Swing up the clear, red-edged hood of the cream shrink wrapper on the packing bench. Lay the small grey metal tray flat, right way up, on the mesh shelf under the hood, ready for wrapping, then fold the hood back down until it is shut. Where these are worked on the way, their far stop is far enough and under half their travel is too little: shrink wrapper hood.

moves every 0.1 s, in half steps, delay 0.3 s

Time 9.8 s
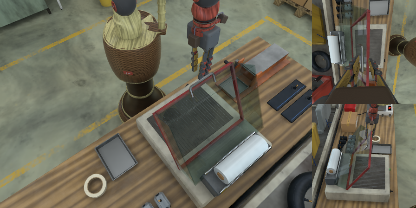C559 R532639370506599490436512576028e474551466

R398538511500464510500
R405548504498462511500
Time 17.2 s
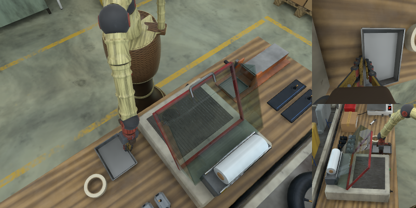C559 R451765338479597486420474445005e462610407

R498400497
R497392500
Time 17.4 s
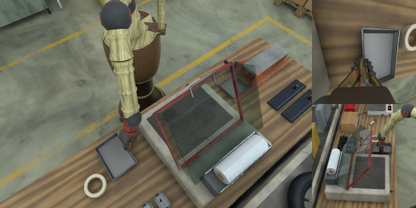C559 R452759339474595482422469446004e463606410

R499392498
R497400500
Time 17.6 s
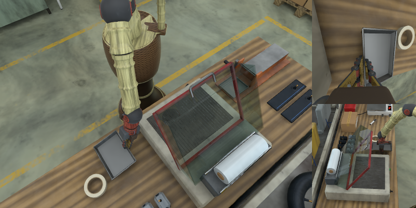C559 R452752339474595482422468446004e463599413

R499420498
R499438498
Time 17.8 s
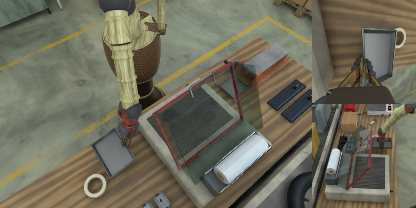C559 R452741339474595482422468446004e463591418

R497464500
hold
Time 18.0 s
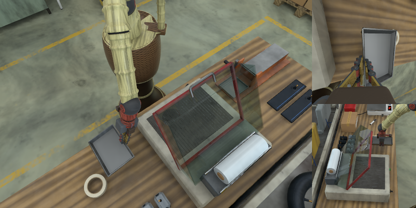C559 R452732339474595482422468446004e462586421

hold
hold
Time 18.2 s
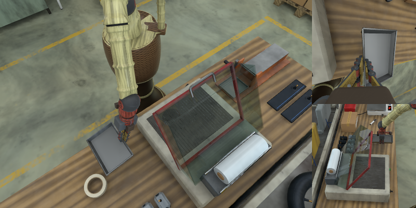C559 R452727338474595482422468446004e462584423

R500492503497500502500
hold
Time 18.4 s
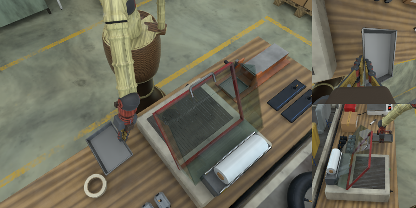C559 R451727338474595482422469446004e462584423

R500486503498498501500
R500478503503494500500
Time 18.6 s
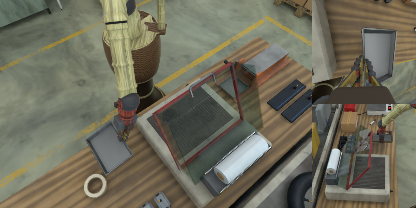C559 R451727338474595482422468446004e462584423

R500466503503488500500
R502456506503482500500
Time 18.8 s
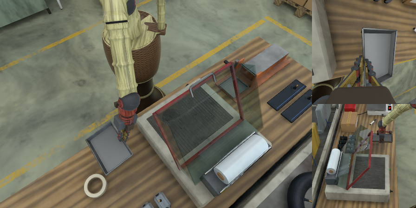C559 R452726338474595482422468446004e462583423

R506448511502478499500
R510444517503474498500
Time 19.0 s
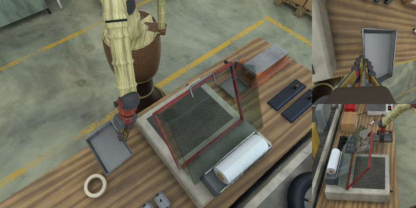C559 R452724338475595483424469443004e462582424

R517448522504472499500
R523454528504470499500
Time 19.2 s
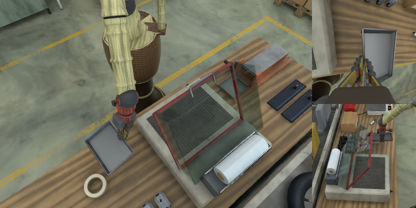C559 R452720339477596482428471437004e461578427

R530462533503468498500
R534470539502466499500
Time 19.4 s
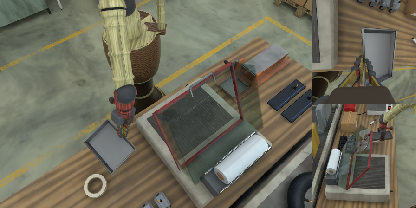C559 R454714341480596481435473430004e461574431

R540478547502466499500
R547486552502468499500
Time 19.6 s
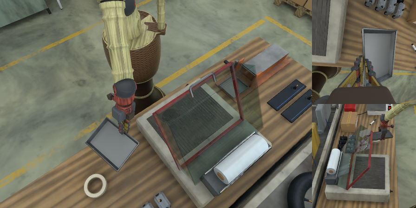C559 R458710345485597480446475420004e461570435

R551494557502468499500
R554502562500468497500
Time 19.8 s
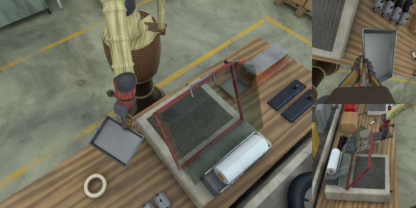C559 R461708348487597479454475415004e461567439

R557504562499466498500
R557504562499466498500
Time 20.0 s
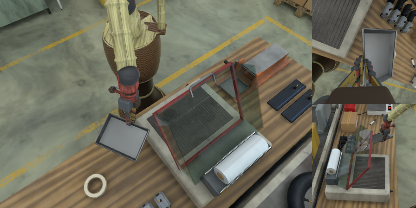C559 R466707354490597479464477410004e463565443

R560504563499466498500
R560506560498468497500
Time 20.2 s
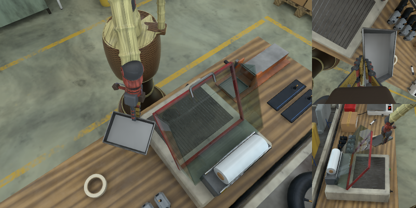C559 R472708360494597478476477406004e464563447

R562504556498466497500
R564504552498466497500
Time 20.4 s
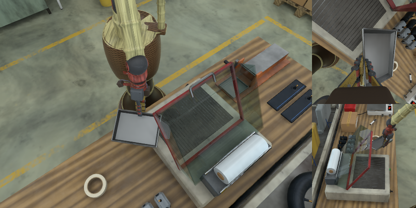C559 R480709368498597477491477403004e466562450

R566504548496466498500
R568504544494468499500
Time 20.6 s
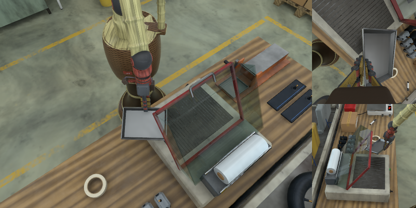C559 R487711374502597477503477403004e468561453

R571504541493468498500
R573504537493466498500
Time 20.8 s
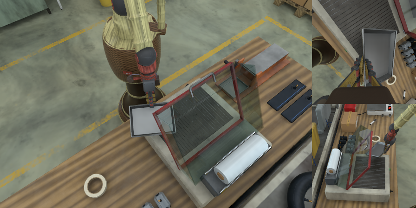C559 R494712379505597476516476404004e470560455

R574504532493466498500
R576502525492468496500
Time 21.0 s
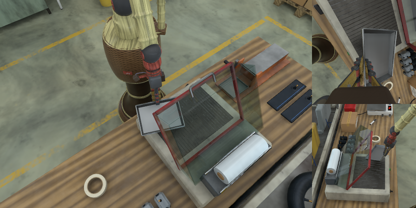C559 R500712382507597475524474406004e472560457

R573508517492472496500
R564520509493476498500
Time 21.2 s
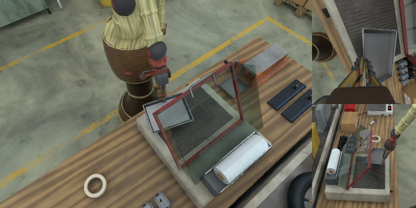C559 R510714387511596475539472412004e475561458

R550532503495482496500
R532540499495490496500
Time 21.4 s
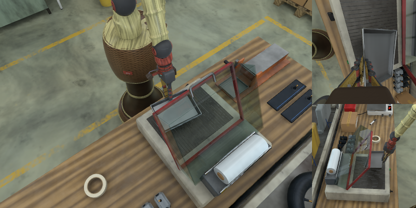C559 R518715389515595474548470418004e478562457

R516542495499496498500
R509538496
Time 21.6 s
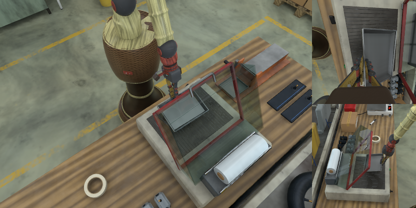C559 R522717389516595474553469421004e482564455

R505530496503500500500
R503522500505500504500
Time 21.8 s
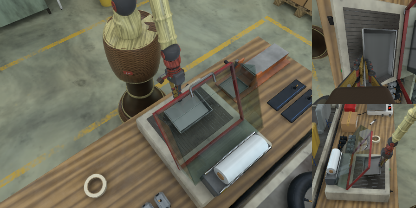C559 R525724388517595474556469423004e485568451

R500514500506500505500
R498514501508500504500
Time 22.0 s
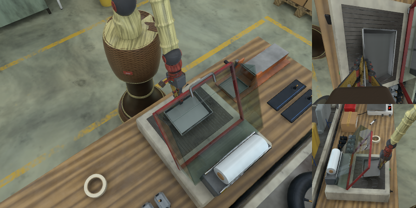C559 R526727387517595475556470423004e487571448

R498516501509502506500
R498516501506502505500
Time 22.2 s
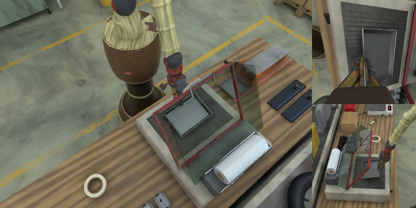C559 R527729387515596478556473422004e488572446

R496516505506500505500
R496518505
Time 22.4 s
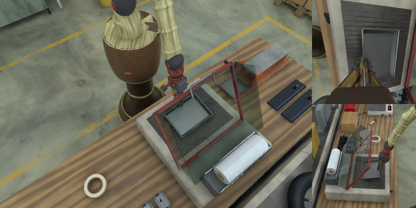C559 R527732387513597481557477421004e489573444

R497518502508500504518
hold
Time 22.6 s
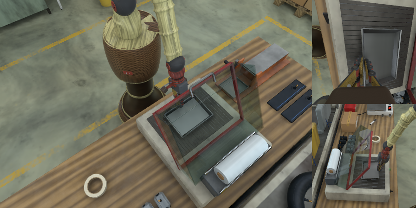C559 R527733387513597481557477421005e490575443

hold
hold
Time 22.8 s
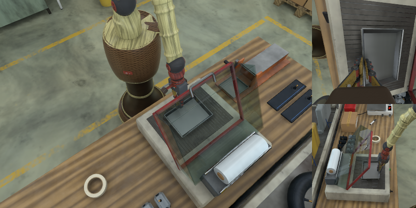C559 R527735387513597482557478421005e491576442

hold
R498498504
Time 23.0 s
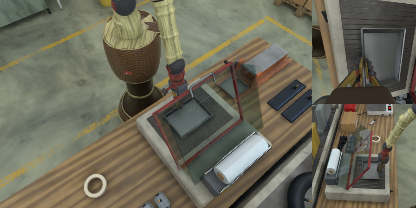C559 R527735386513598482557478421006e491576442

hold
hold
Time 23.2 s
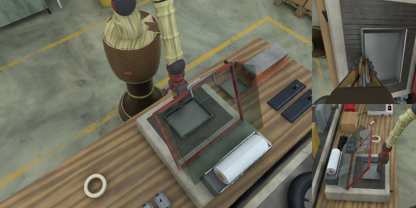C559 R527736386512598484557480420016e491576441

hold
hold
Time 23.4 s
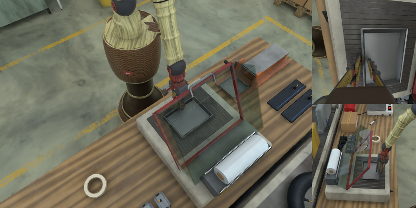C559 R527736387511598484557481420024e491577441

R496478505
R493458508
R493436510
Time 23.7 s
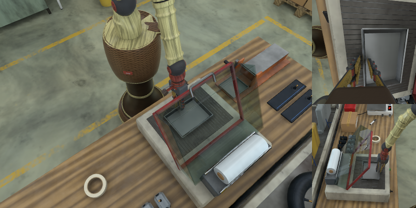C559 R527736387511598485557481420024e491577441

R491424512
R496412508
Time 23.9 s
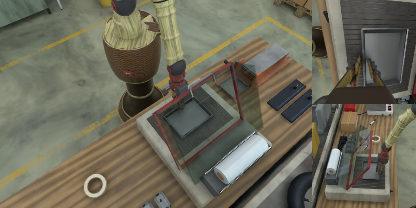C559 R526733387511598484557481420024e490574443

R498404504501500502506
R500394497
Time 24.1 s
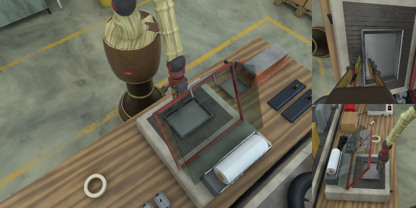C559 R525724388511598484557481420024e487569448

R504388495504500502500
R504386495
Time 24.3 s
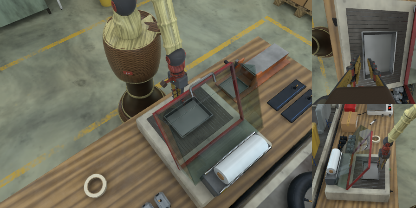C559 R525717389511598484557480420024e483564454

R504388495504500502500
R502386493
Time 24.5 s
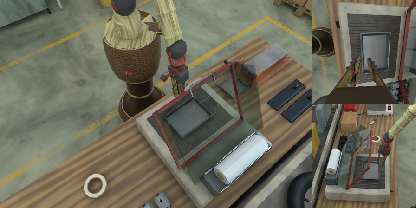C559 R526703388511598485557482420027e480559460

R504386492502500503500
R504386495
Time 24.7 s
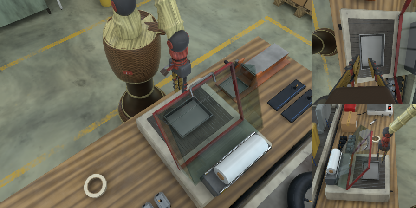C559 R526691387510598486557483420030e476555465

R504386495504500502500
R504386495504502502500
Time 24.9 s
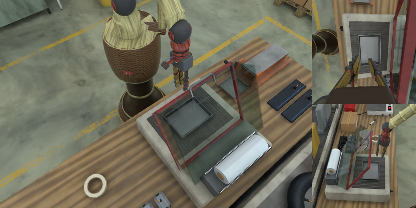C559 R526682387510599486557483420030e474552470

R507388490504502502500
R516396475502500503500
